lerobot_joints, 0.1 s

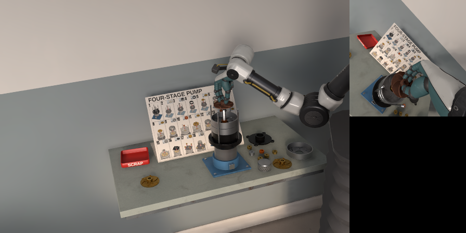R joints 26 14 99 -12 -97 38, 515 -379 308, 0 0 -100, 70 -72 0, 14, tips 15 32 124, 24 61 125, 6 60 125, -10 40 58, -21 40 52. Torso joints 446. Base. Camera 259 943 880, 30 -85 -43, -95 -29 -9
{"j1.pos": 26.0, "j2.pos": 13.8, "j3.pos": 99.0, "j4.pos": -11.8, "j5.pos": -97.0, "j6.pos": 38.4, "grip.pos": 15, "thumb_x.pos": 15.0, "thumb_y.pos": 31.5, "thumb_z.pos": 124.2, "index_x.pos": 24.0, "index_y.pos": 61.5, "index_z.pos": 125.4, "middle_x.pos": 6.2, "middle_y.pos": 60.0, "middle_z.pos": 124.6, "ring_x.pos": -9.6, "ring_y.pos": 40.3, "ring_z.pos": 57.9, "little_x.pos": -21.3, "little_y.pos": 39.8, "little_z.pos": 52.2, "t1.pos": 446.4, "forward.pos": 0.0, "left.pos": 0.0, "turn_left.pos": 0.0}

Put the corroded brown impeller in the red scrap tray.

{"j1.pos": 27.6, "j2.pos": 14.0, "j3.pos": 100.0, "j4.pos": -11.7, "j5.pos": -99.6, "j6.pos": 37.4, "grip.pos": 0, "thumb_x.pos": 17.0, "thumb_y.pos": 49.5, "thumb_z.pos": 118.2, "index_x.pos": 22.0, "index_y.pos": 52.4, "index_z.pos": 122.3, "middle_x.pos": 6.2, "middle_y.pos": 53.0, "middle_z.pos": 121.6, "ring_x.pos": -9.6, "ring_y.pos": 40.6, "ring_z.pos": 56.9, "little_x.pos": -21.0, "little_y.pos": 40.1, "little_z.pos": 51.9, "t1.pos": 446.4, "forward.pos": 0.0, "left.pos": 0.0, "turn_left.pos": 0.0}
